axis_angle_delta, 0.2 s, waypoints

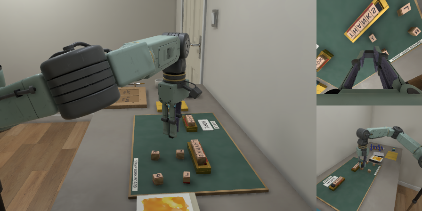R 686 150 896, 0 0 -100, -63 -78 0, 23. Base. Camera 629 -546 1226, 2 94 -35, 100 -2 -1

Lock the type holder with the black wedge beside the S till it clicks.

position: 4.1 -5.2 -0.8; rotation: 0.00 0.00 -1.00 25.5; gripper: 0.0
base: 0.0 0.0 0.0
